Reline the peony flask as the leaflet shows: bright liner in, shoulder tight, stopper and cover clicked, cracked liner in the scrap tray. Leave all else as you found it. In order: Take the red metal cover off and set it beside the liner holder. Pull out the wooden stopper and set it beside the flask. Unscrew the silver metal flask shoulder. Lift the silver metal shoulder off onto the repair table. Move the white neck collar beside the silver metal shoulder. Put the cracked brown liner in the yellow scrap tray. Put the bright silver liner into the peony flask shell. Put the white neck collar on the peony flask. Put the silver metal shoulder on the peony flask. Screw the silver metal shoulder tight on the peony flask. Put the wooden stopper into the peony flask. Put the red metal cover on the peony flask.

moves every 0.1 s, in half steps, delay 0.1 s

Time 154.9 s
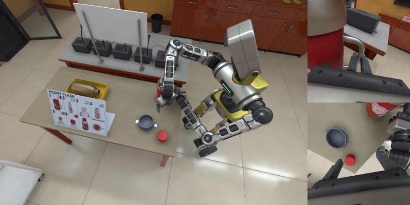C558 R525721373500600500580500560100e536653445 L551747436483534592598500518012e592721321

R496572422
R495574424499496502500
R495576426
R495578431
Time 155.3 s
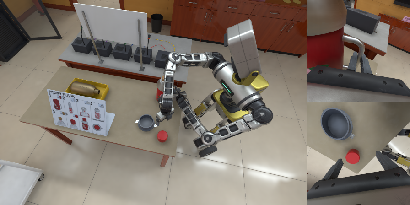C558 R524737356500600500578500562100e535662427 L551747436483534592598500518012e592721321

R496578438500498500500e520550427
R495568451499496502500e520544440
R495554463
R497538477
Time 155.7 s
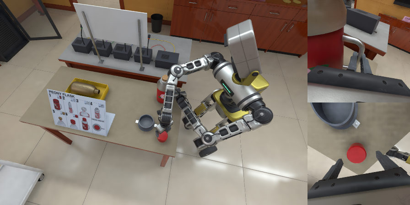C558 R524752343500600500577500564100e539673411 L551747436483534592598500518012e592721321

R496524486
R498512495
hold
R500500500
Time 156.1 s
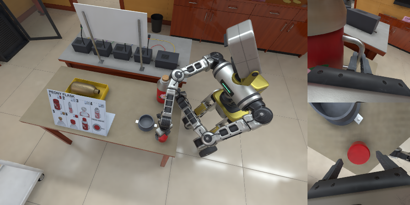C558 R524757341500600500577500564100e541678407 L551747436483534592598500518012e592721321

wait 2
R500508500
R500518500
R500536500
R498548499
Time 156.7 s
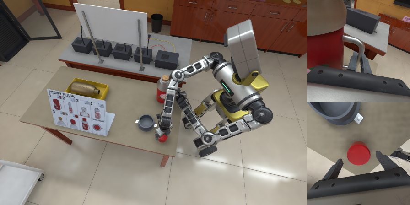C558 R524759341500600500577500564100e542679406 L551747436483534592598500518012e592721321

R500550500
R500544500
R500532500500498500500
R500520500
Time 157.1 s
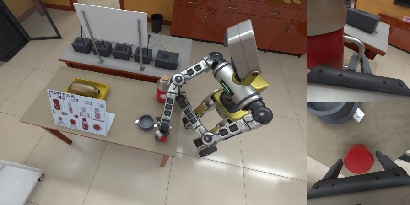C558 R524769341500600500577500564100e544686404 L551747436483534592598500518012e592721321

R500508500
hold
hold
R500500500500500500460
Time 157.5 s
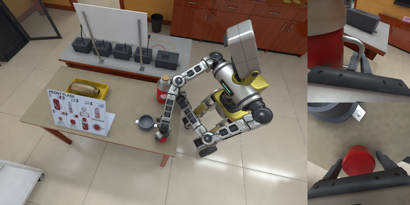C558 R524771341500600500577500564100e544688404 L551747436483534592598500518012e592721321

hold
hold
hold
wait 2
R500488500
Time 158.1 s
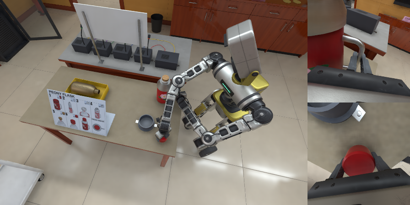C558 R524771341500600500577500564074e544688404 L551747436483534592598500518012e592721321

R500472500
R498452499e491464509
R500440500e489456508
R500448500
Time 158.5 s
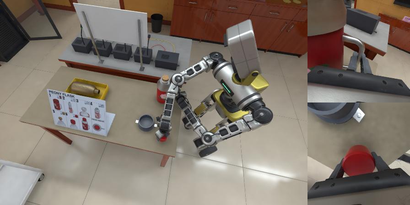C558 R523766341500600500577500564074e543684405 L551747436483534592598500518012e592721321

R500466500
R500484500
R500494500
hold
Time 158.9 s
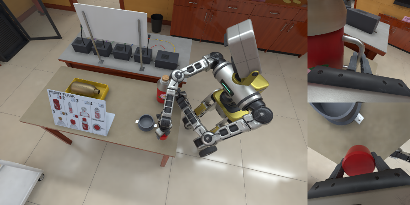C558 R523757341500600500577500564074e542679406 L551747436483534592598500518012e592721321

hold
R501490503
R501476510500502500500
R500454521
R501438531
